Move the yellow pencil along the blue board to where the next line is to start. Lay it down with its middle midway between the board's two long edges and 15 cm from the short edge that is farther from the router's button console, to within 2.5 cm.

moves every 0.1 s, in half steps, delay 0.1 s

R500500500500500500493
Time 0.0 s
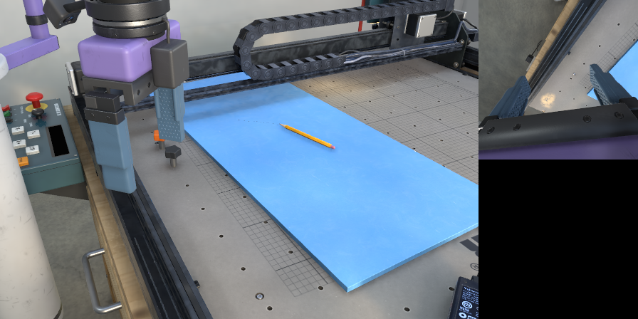C531 R476558347500600500533500594094e437448362

R507504511
R515510529500502500486
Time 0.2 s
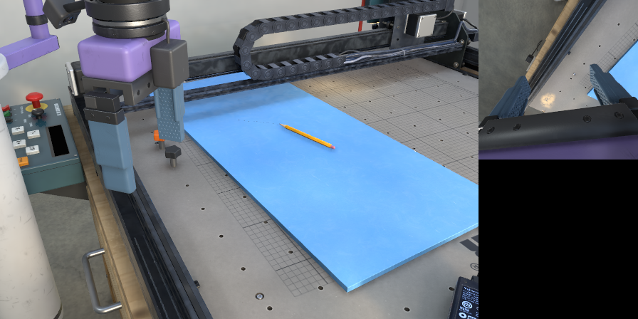C531 R476558348500600500534500594094e437448362

R527518553500506500500
R540526575500510500493
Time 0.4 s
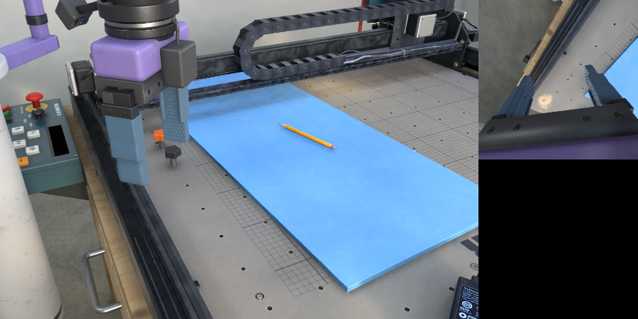C531 R478560352500600500535500594080e439448363

R550530589500512500500
R552532594500516500493
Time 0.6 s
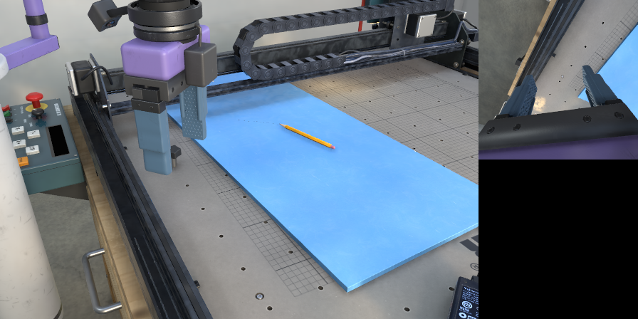C531 R483563361500600500539500592073e444450367

R552534594500518500500
R554534595501518498493
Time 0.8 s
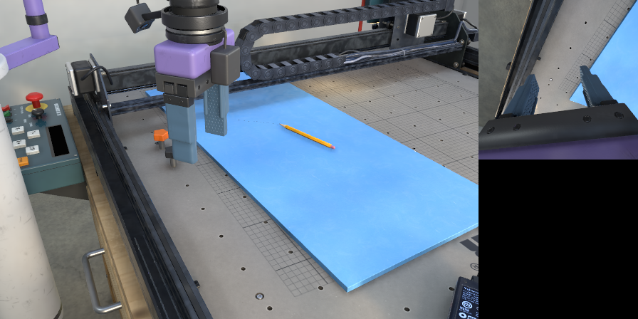C531 R489567372499600500545501589066e452452373

R551532596501518498500
R551532596502518501493
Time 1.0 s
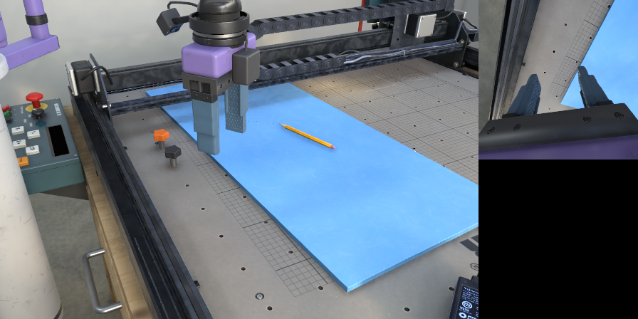C531 R495571382500600499551501586059e459454380

R554532595503516499500
R552532594501516498493
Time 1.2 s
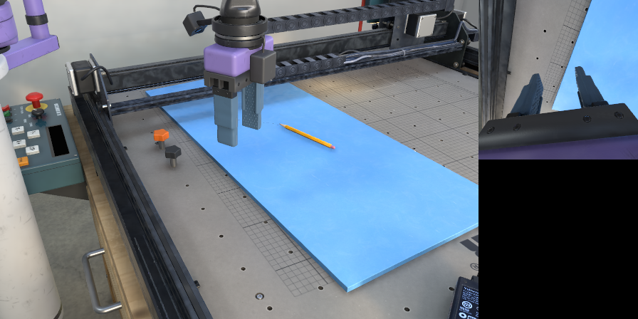C531 R501574393499600500556500583052e466458387

R551532596500518500500
R553532597500518500495
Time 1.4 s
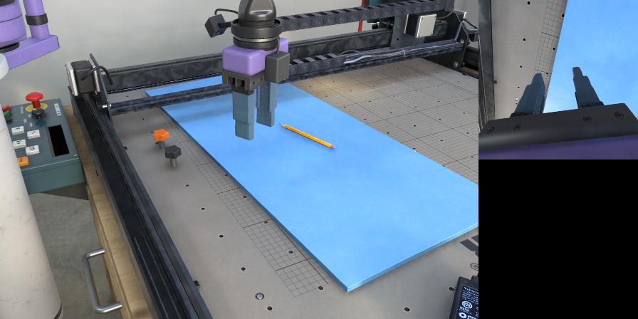C531 R506578404500600500562500579045e472462395

R552532594501516498500
R552534594501516498500
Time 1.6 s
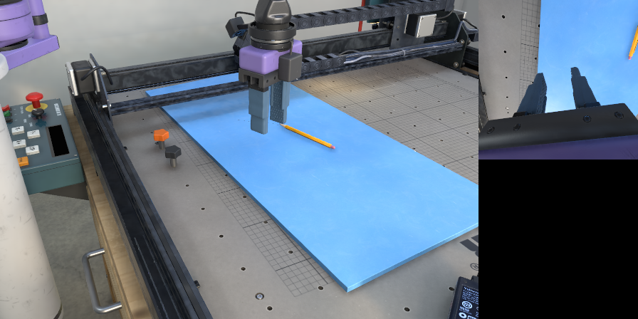C531 R512582415500600499567501574040e477466403

R551534596501512498500
R551532596501508498500
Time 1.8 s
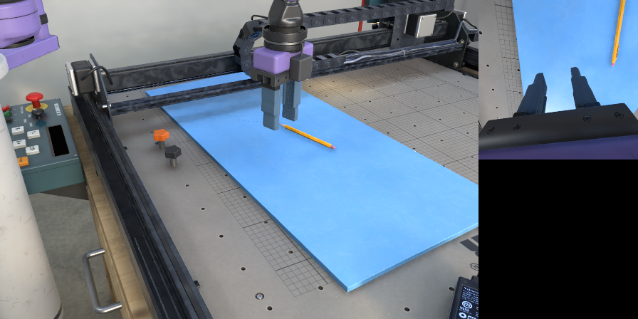C531 R518586425500600499571501570040e481472410

R553532593
R552532590502502501500
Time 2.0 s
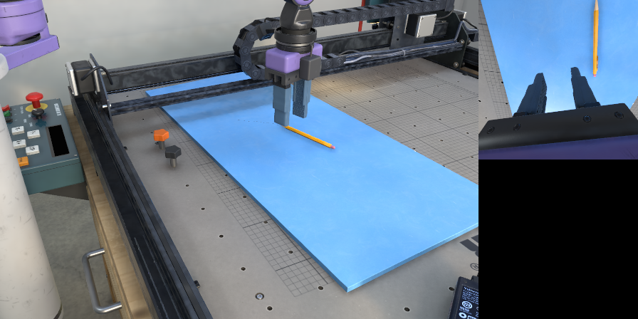C531 R524589436500600499573500568040e484478418

R541526578
R530518556501500498500
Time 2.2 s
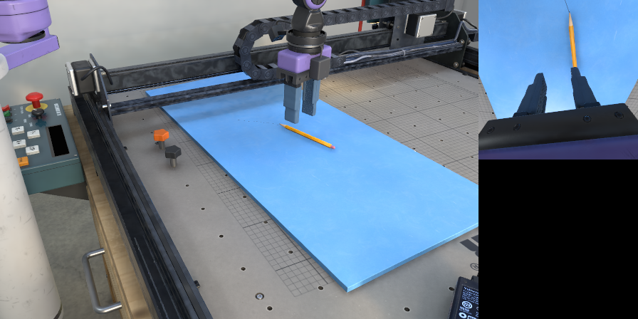C531 R529593446499600500573501568040e487485425

R518510530
R507504511
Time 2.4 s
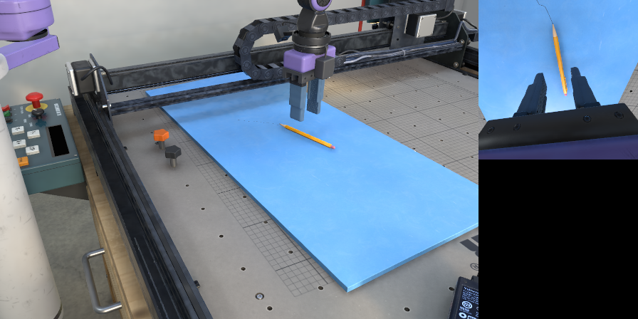C531 R532594451500600500573500568040e489490429

hold
hold
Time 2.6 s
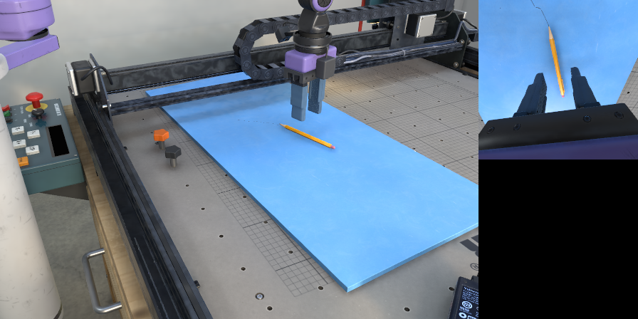C531 R532595452500600500573500568040e489491430

R501514498500500500497
R503532499500500500494
R503542499
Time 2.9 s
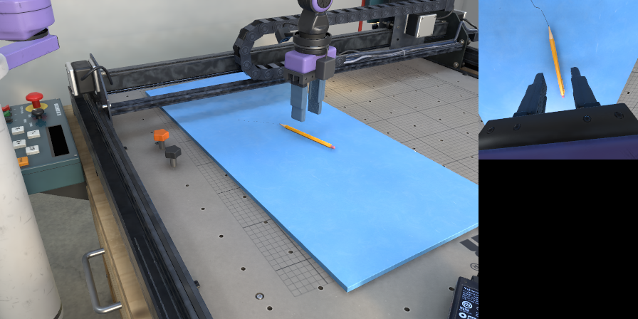C531 R532596452500600500573500568040e489492430

R501542498500500500490
R501534498e504530495
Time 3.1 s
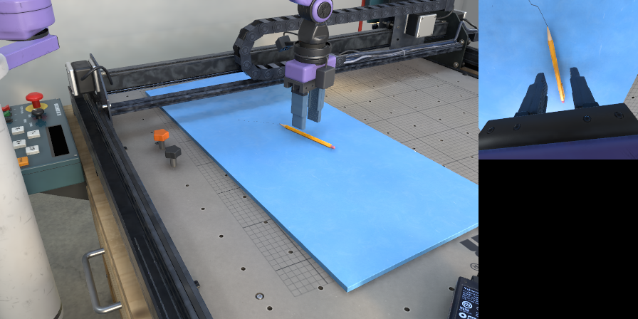C531 R533601452500600500573500568034e490495431

R501522498
R501510498
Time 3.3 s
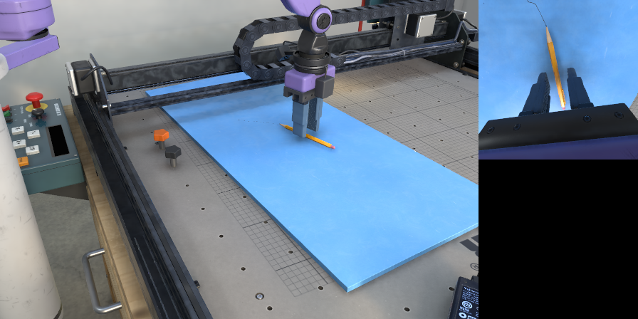C531 R533605451500600500573500568030e491499430

hold
hold
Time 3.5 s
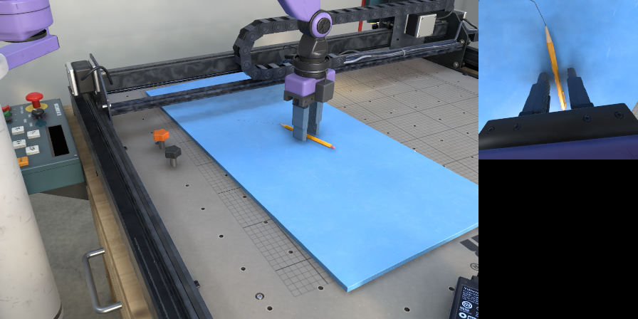C531 R533606451500600500573500568030e491500430

R500500500500500500470
hold
hold
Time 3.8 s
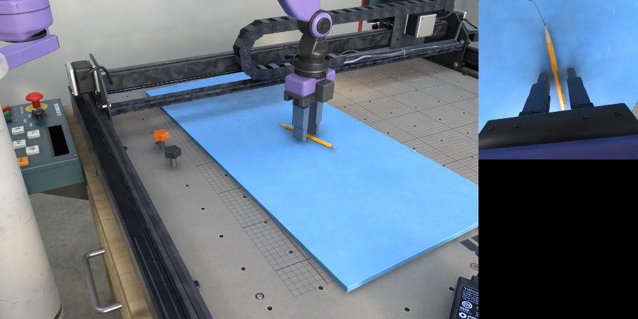C531 R533606451500600500573500568030e491500430

hold
hold
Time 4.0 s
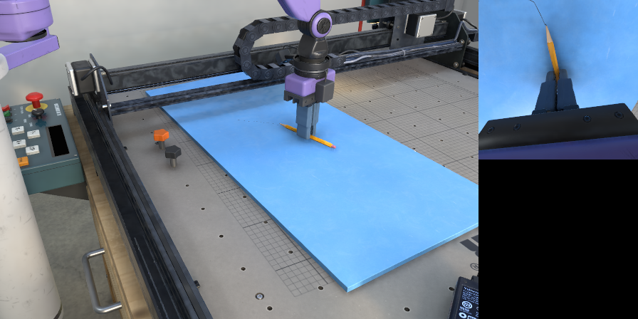C531 R533606451500600500573500568007e491500430

hold
R500490500
R500468500
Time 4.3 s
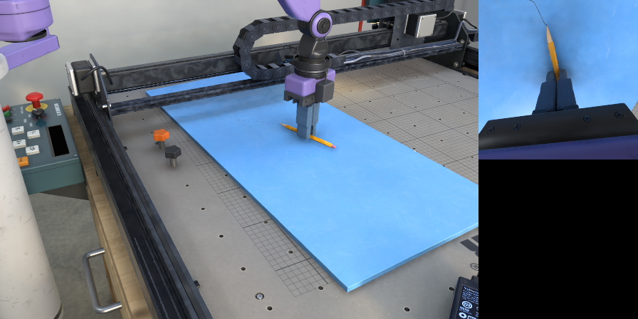C531 R533606451500600500573500568007e491500430

R500454500
R498450499
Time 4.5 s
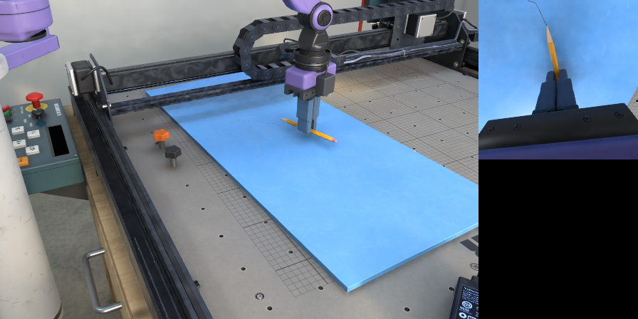C531 R533601451500600500573500568007e491498430

R498460499
R500482500
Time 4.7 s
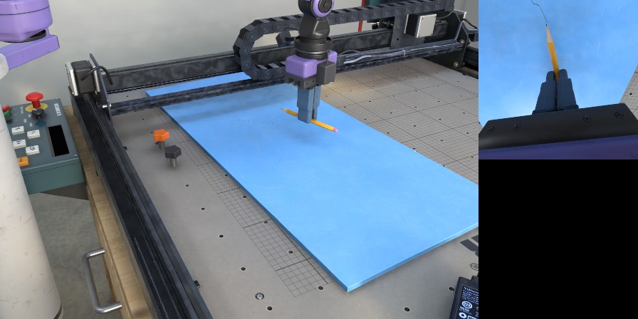C531 R533596451500600500573500568007e489493429

hold
hold
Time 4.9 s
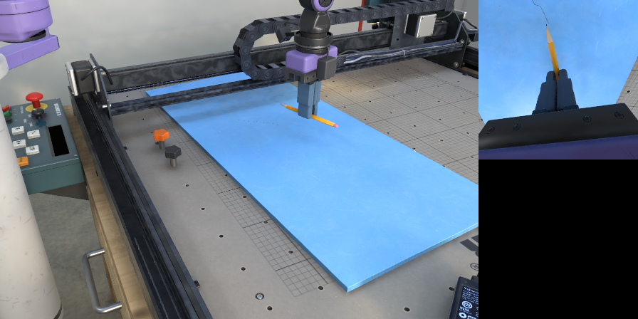C531 R533595451500600500573500568007e489492429

R509512482
R517524460
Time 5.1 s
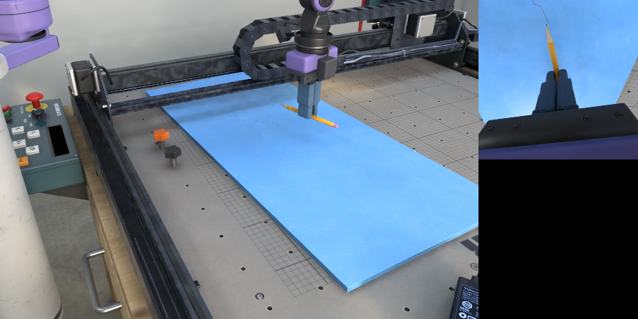C531 R533595451500600500573500568007e489492429

R528526431
R538522412
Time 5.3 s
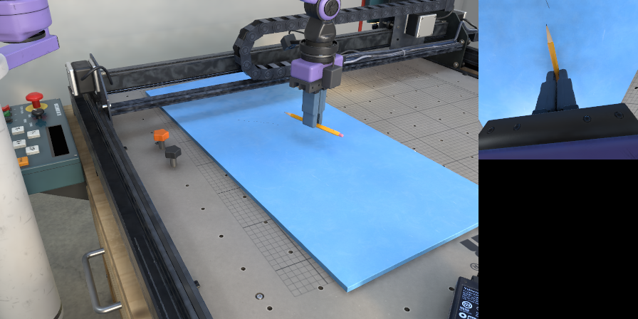C531 R535598445500600500573500568007e491494426

R542516400
R543508398
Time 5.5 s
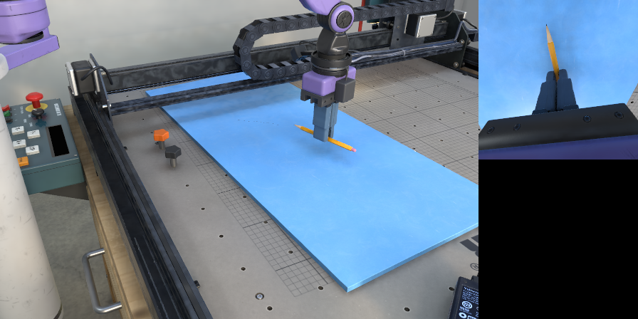C531 R540600434500600500573500568007e493496420

R542504400
R539506402
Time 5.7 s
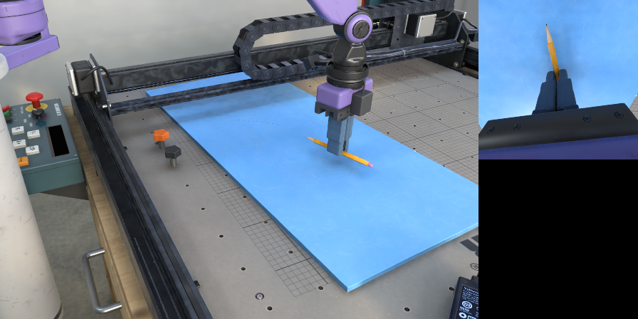C531 R545601423500600500573500568007e496498413

R535510413
R529516430
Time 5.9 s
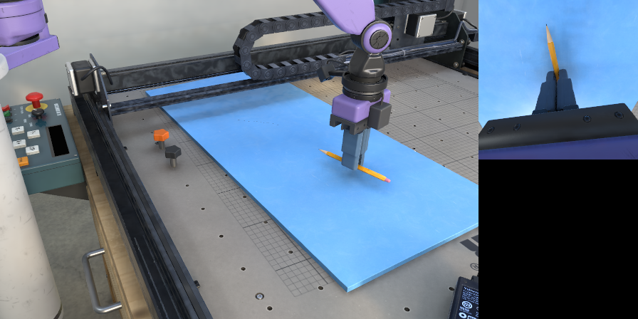C531 R549602412500600500573500568007e497501406

R518518453
R509518476
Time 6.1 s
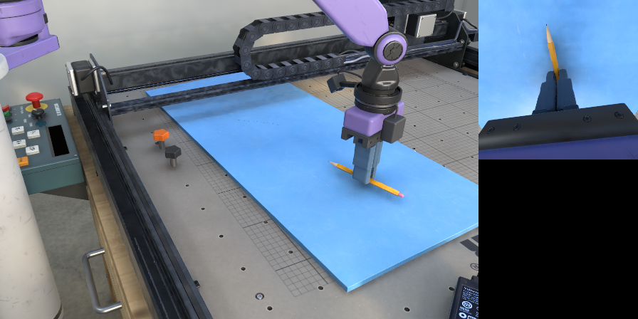C531 R552604405500600500573500568007e499505401

R505512493
hold
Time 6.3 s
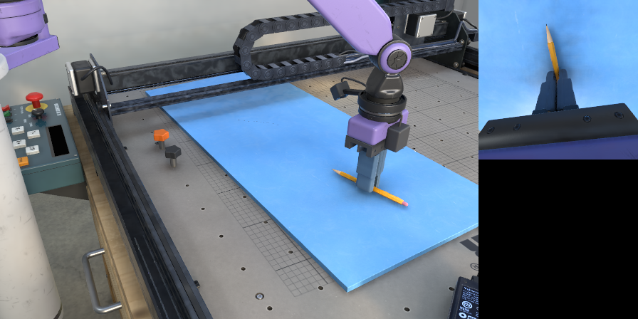C531 R552606403500600500573500568007e499507399

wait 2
R500500500500500500520
hold
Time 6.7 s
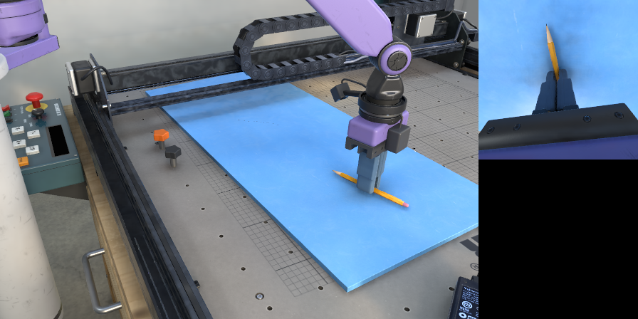C531 R553606404500600500573500568007e499508399

hold
hold
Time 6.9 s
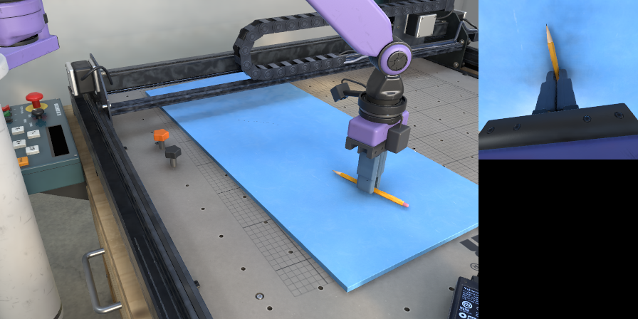C531 R553606404500600500573500568008e499508399

hold
hold
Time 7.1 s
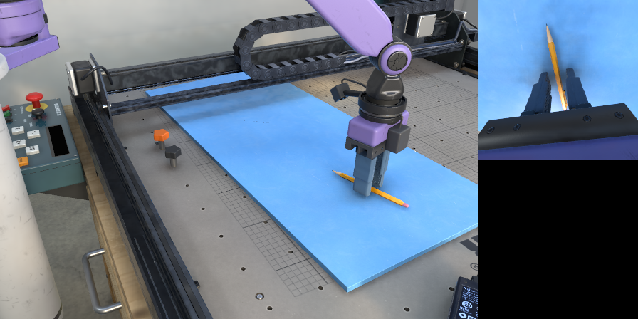C531 R553606404500600500573500568027e499508399

R496488500500500500532
R489468500
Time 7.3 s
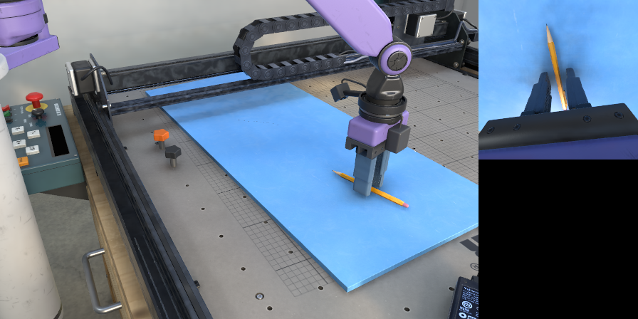C531 R552606404500600500573500568041e499508399

R481442499500500500534
R472416500
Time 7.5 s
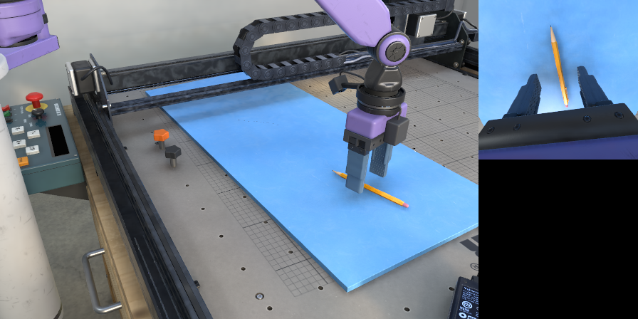C531 R551601403500600500573500568073e498504399

R470414499500500500506
R477432500
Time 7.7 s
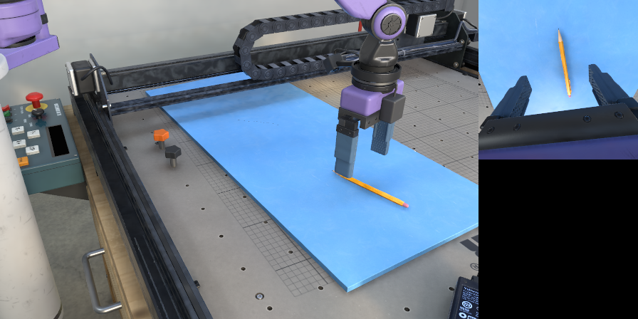C531 R548591403501600500573500568094e496494398

R485458499
R494484500
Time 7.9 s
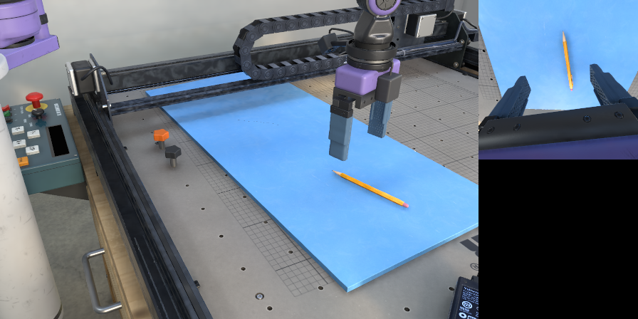C531 R545584403501600500573500568094e493486398

hold
hold
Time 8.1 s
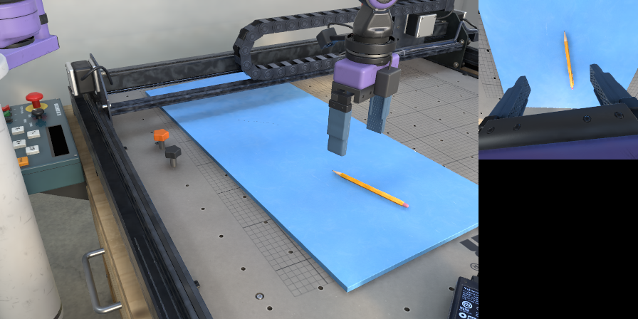C531 R545583403500600500573500568094e492485398

R500500500
hold
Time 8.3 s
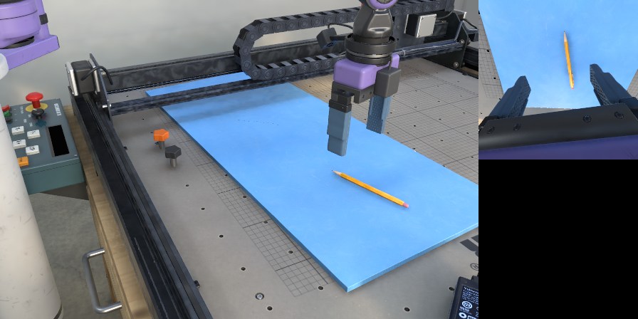C531 R545583403500600500573500568094e492485398

hold
hold
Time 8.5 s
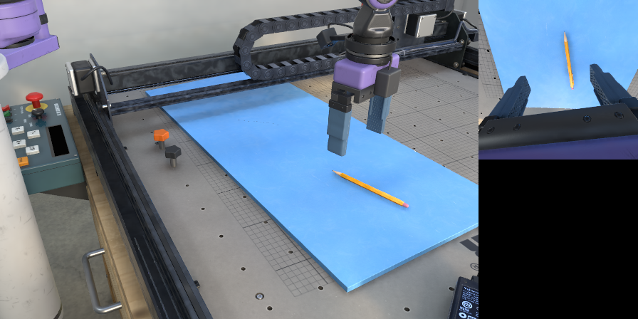C531 R545583403500600500573500568094e492485398

hold
hold
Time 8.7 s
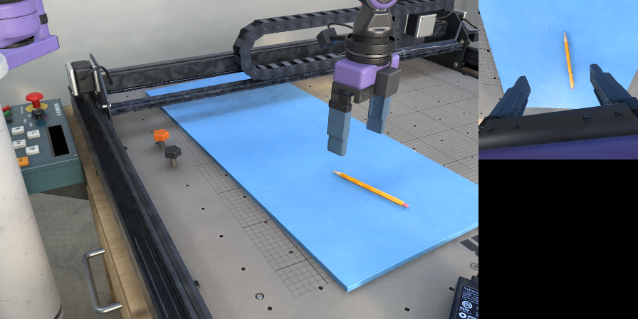C531 R545583403500600500573500568094e492485398

done
